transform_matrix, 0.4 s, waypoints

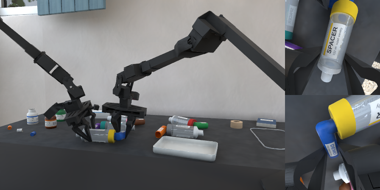R 388 7 820, 12 9 -99, 1 100 9, 21. L 333 104 825, 22 -28 -94, -97 -15 -18, 41. Camera -369 -242 1060, 97 23 -12, 23 -97 1
right matrix: -0.992 0.014 0.125 0.388 0.024 0.996 0.085 0.007 -0.123 0.088 -0.988 0.820; gripper: 0.021
left matrix: 0.092 -0.972 0.218 0.333 -0.949 -0.151 -0.277 0.104 0.302 -0.181 -0.936 0.825; gripper: 0.041

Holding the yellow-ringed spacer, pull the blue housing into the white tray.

right matrix: -0.992 -0.006 0.124 0.386 0.003 0.997 0.077 -0.022 -0.124 0.077 -0.989 0.893; gripper: 0.011
left matrix: 0.084 -0.973 0.216 0.327 -0.953 -0.142 -0.267 0.087 0.290 -0.183 -0.939 0.896; gripper: 0.031
